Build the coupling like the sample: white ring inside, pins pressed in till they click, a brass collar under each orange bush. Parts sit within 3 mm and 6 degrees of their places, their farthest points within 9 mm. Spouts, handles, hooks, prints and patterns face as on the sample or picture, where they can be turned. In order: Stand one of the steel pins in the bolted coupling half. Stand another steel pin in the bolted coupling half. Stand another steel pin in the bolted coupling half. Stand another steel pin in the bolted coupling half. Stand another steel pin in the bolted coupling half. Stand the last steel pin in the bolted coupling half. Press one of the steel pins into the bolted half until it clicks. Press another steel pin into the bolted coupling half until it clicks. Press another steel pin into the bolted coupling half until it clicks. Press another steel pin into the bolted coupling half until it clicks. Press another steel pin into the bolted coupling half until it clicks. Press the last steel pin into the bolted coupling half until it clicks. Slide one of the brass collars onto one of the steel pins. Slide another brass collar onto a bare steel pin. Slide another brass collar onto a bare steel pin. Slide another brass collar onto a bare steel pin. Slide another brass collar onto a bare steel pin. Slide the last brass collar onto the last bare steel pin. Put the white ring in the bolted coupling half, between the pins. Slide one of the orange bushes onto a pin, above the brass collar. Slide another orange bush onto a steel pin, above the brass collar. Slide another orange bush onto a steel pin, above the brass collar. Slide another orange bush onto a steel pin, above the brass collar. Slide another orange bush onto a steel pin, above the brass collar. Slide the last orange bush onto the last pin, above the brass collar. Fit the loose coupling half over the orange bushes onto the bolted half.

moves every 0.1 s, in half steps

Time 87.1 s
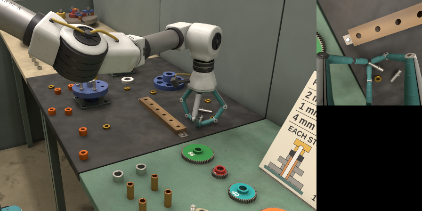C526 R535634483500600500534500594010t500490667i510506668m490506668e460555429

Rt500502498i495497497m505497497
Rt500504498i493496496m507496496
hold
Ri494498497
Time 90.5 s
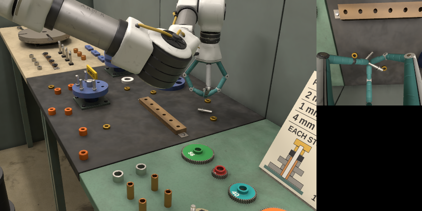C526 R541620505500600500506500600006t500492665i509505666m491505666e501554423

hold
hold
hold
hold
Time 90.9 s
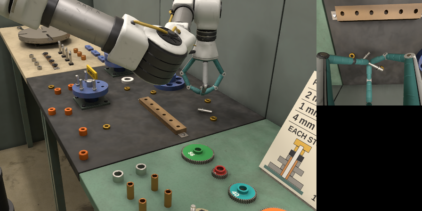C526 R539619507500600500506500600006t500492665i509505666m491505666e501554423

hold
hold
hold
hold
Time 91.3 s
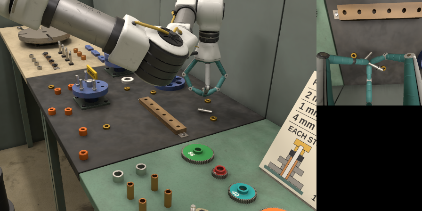C526 R540620505500600500506500600006t500492665i509505666m491505666e501554422

hold
R479486505505508512500
R458474509509518525500
R429458518514534544500
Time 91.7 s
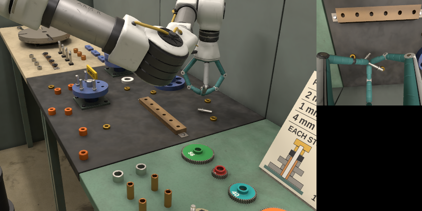C526 R539619506497600501508499600006t500492665i509505666m491505666e501554422

R401448526513546560500
R378444531508556573500
R363446537499558577500e497504505
R355452539486558579500e496504511
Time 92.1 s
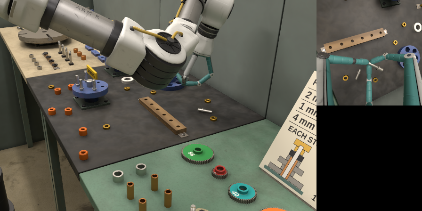C526 R519611511464592513536501593006t500492665i509505666m491505666e500556422

R349458543476556578500e493508521
R345468545464552574500e493508530
R342478548453548570500e490510535
R342486548442544564500
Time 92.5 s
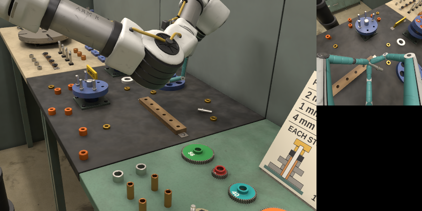C526 R493604518434574515555534576006t500492665i509505666m491505666e499557425

R339492548433538559500
R336498549427534554500
R336502549422530551500m507499497
R337506548419524547500i493499497
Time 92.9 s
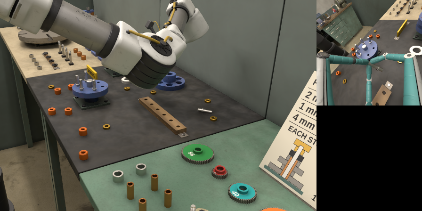C526 R470603525418556507552570550006t500492665i509505666m491505666e495561435

R344506547421520544500
R370512538433514534500
R402516529450510525500
R441514516470506513500
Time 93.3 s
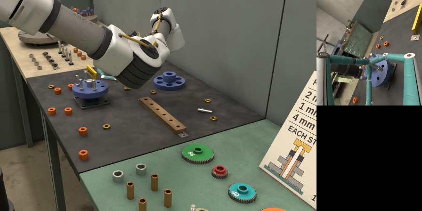C526 R446603531407537497536592511006t500492665i509505666m491505666e487566446

R469508506
hold
hold
hold
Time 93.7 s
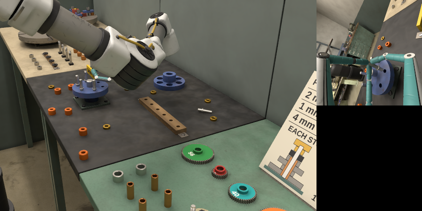C526 R441604532406533495533595501006t500492665i509505666m491505666e486567447

R497498501i493498496
R497502501
R497508501
R497512501
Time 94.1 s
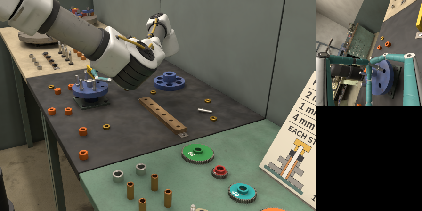C526 R441605532406533496533594502006t500492665i509505666m491505666e486567447

R496512500
R496510500
R496508498
R498506499
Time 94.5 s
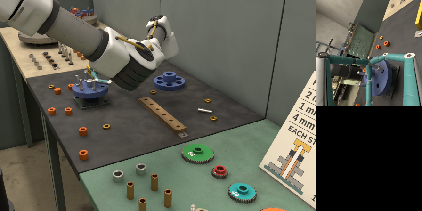C526 R441607532406533496533595502006t500492665i509505666m491505666e485568448

R504502500
R511500501
R515498501500500500500
R518500501
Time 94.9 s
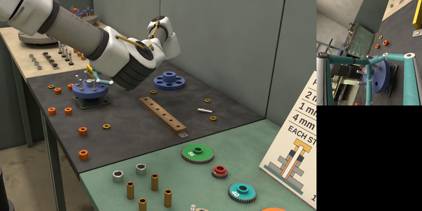C526 R443607532406533496533595502006t500492665i509505666m491505666e485568448

R513504501
R509508500
R504512500t500501500
R501514498
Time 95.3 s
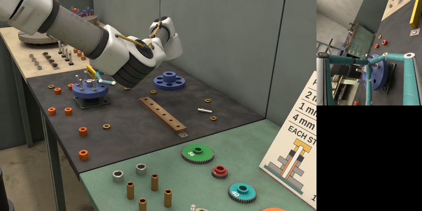C526 R445608533406533496533595502006t500492665i509504666m491504666e485567449

hold
R498506499
hold
hold
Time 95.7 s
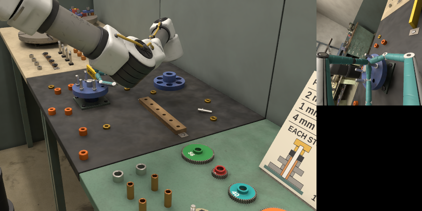C526 R445609533406533496533595502006t500491665i509504666m491503666e485567450

R499500497t500501500i495500498m506500498
R500498496i498500499m502500499
R500494496t500499500i501500500m499500500
R497488496i501501500m499501500
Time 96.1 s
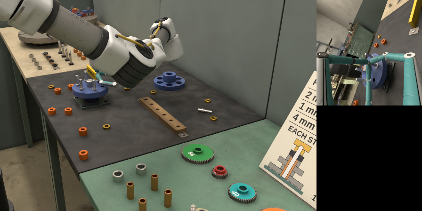C526 R445609532406533496533594502008t500490665i510504667m490504667e485567449

R496480498t500498500i501501500m498501500
R496470498t500497500i502501500m498502500
R506458497506498497500t500496500i503502499m497502500
R517448493517494493500e524474486
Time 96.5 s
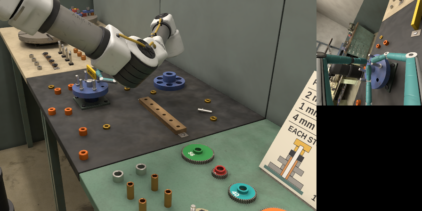C526 R446604532406533496533594503015t500486665i513506666m487506667e486566448

R544458486541484484500t500498501i502502500m497502500
R569478478562474475500t500498502i501502501m498502500
R591498472577462467500t500498502e540454476
R600508468584454464500t500498501i501501501m500501501e539454474
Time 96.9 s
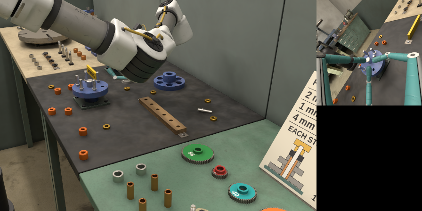C526 R455601529410544496541586531020t500484667i514508667m485508667e491562445

R602514467585448462500e545444472
R602514467583444461500e540450469
R602516467578438461500e531458469
R602516467577434460500e525468471
